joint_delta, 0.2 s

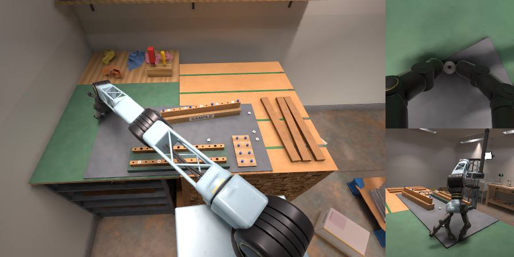R joints -40 91 -17 17 30 51 63, 876 676 34, 22 35 -91, 83 -55 -1, 15, tips 0 -21 176, 30 125 157, 0 18 178, -30 125 157. Torso joints 728. Camera 14 195 939, 60 -7 -80, -11 -99 0

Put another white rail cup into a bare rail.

R502508497486498505505485t500506500i500501499m500499500r500500500
